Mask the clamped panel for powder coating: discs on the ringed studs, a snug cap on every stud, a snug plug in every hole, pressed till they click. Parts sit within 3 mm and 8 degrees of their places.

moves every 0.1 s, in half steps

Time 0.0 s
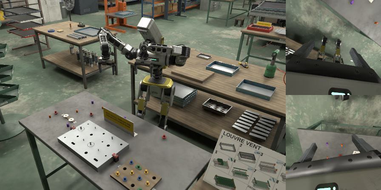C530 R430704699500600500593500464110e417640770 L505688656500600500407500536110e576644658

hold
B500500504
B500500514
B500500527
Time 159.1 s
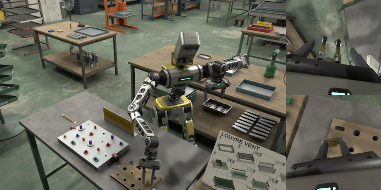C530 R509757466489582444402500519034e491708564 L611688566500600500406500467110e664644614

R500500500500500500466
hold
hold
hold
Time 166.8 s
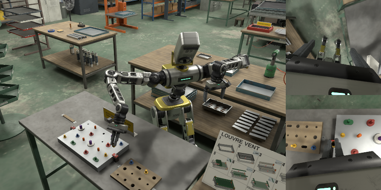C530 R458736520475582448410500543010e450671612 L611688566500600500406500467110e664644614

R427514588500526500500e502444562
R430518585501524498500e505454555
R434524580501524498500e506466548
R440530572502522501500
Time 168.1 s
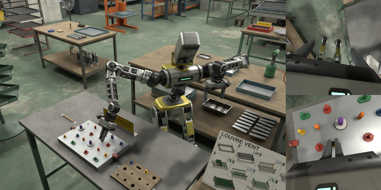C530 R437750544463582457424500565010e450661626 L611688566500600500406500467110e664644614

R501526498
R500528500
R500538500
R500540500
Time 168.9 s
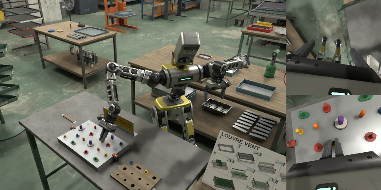C530 R437751544462581456425500566016e450663625 L612688567500600500406500466110e664644614

R500500500
hold
hold
R501496498
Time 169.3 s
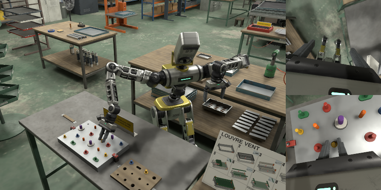C530 R437751544462582457425500566023e450663625 L611688566500600500406500467110e664644614

R500480500
R504460498500500500510
R519452484500496500500
R537458469500490500500
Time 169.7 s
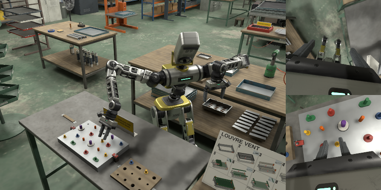C530 R440743542463582456423500564033e451660627 L611688566500600500406500467110e664644614

R557470452500488500500
R571482440500486500500
R577492435500486500500
R577498435500486500500
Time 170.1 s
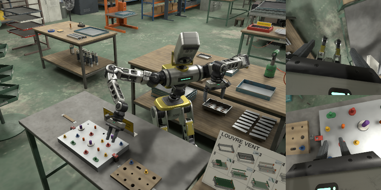C530 R453739531467582453418500557033e450665619 L611688566500600500406500467110e664644614

R577504435500484500500
R577508435500484500500
R579512433500486500500
R576516433500486500500
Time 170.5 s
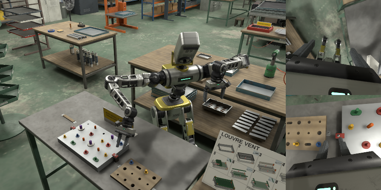C530 R473741515473582450411499546033e451678605 L611688566500600500406500467110e664644614

R571522440498486499500
R564530447498486499500
R548538460499488502500
R531546474499492502500
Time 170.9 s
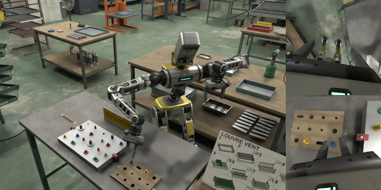C530 R485749504478582447407499538033e456691593 L611688566500600500406500467110e664644614

R515550489500494500500
R504546498
R500530500
hold
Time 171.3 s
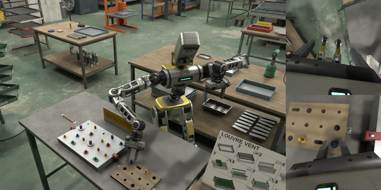C530 R486757504479582447407500536033e458695591 L611688566500600500406500467110e664644614

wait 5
R499500502
hold
hold
hold
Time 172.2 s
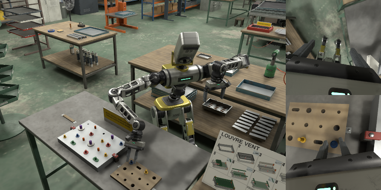C530 R486757504479582447407500536033e458694591 L611688566500600500406500467110e664644614

R500500500500500500466
hold
hold
hold
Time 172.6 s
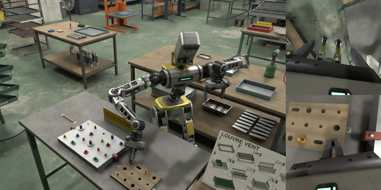C530 R486757504479582447407500536010e458694591 L611688566500600500406500467110e664644614

R500488500
R500468500
R492450509500502500500
R481440526500506500500
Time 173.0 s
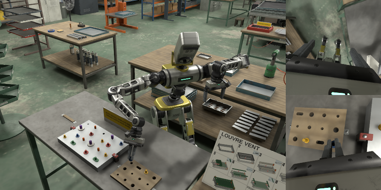C530 R485749505479582447407500537010e457692592 L611688566500600500406500467110e664644614

R461440548500510500500
R444450568500512500500
R434464580500514500500
R432472584501514498500e482418585
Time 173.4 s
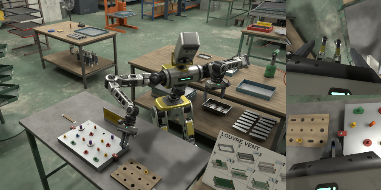C530 R472739520474582449411500546010e451677605 L611688566500600500406500467110e664644614

R431478586501512498500e491424590
R430484587500512500500
R430488587500514500500
R430492587500514500500
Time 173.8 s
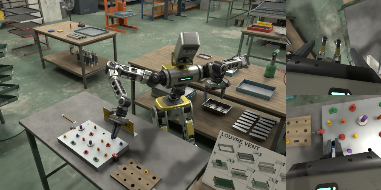C530 R459735537470582451415500553010e451661625 L611688566500600500406500467110e664644614

R427500588502512501500
R427506588502512501500
R434518583500512500500
R440530575500512500500
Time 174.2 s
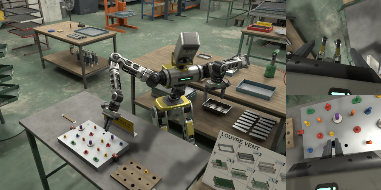C530 R442738558465582454421500561010e455652641 L611688566500600500406500467110e664644614

R453542557501510498500
R470552535503510500500
R486544517502506501500
R496520505
